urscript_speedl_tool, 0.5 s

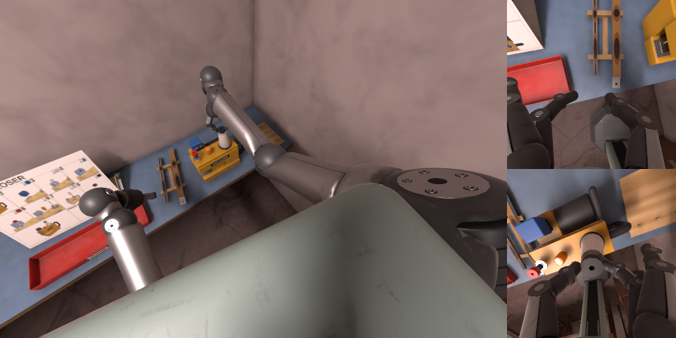R -147 566 565, -1 100 0, 95 1 32, 29, tips 0 -24 144, 23 79 145, 0 23 147, -23 79 145. L -436 640 248, -13 91 39, 95 0 32, 40, tips 0 30 145, 23 -102 129, 0 -28 146, -23 -103 129. Base. Camera 842, 0 85 52, 100 0 0

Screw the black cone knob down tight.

speedl(in_tool([0.003, 0.003, -0.001, -0.02, 0.01, 1.73]), a=5) # right
rq_move(226) # right
set_thumb([0.000, 0.000, 0.000]) # right
set_index([0.000, 0.000, 0.000]) # right
set_middle([0.000, 0.000, 0.000]) # right
set_ring([0.000, 0.000, 0.000]) # right
speedl(in_tool([0.000, 0.000, 0.000, 0.00, 0.00, 0.00]), a=5) # left
rq_move(173) # left
set_thumb([0.000, 0.000, 0.000]) # left
set_index([0.000, 0.000, 0.000]) # left
set_middle([0.000, 0.000, 0.000]) # left
set_ring([0.000, 0.000, 0.000]) # left
set_base([0.000, 0.000, 0.000])
